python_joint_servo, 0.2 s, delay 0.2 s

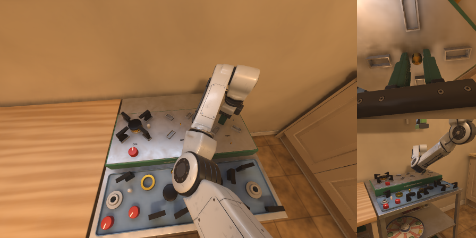R joints 139 -52 -127 78 -41 -110 -79, 880 56 867, 0 0 -100, 90 -43 0, 26. Torso joints 416. Base. Head 10 54. Camera 514 208 1328, 58 10 -81, 17 -98 0
arm.servo_j([2.435, -0.907, -2.225, 1.358, -0.724, -1.919, -1.384])
arm.gripper.move(0.026)
torso.move(0.416)
base.move(0.000, 0.000, 0.000)
head.move(0.175, 0.941)

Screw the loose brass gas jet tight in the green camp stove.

arm.servo_j([2.434, -0.906, -2.224, 1.357, -0.725, -1.919, -1.788])
arm.gripper.move(0.000)
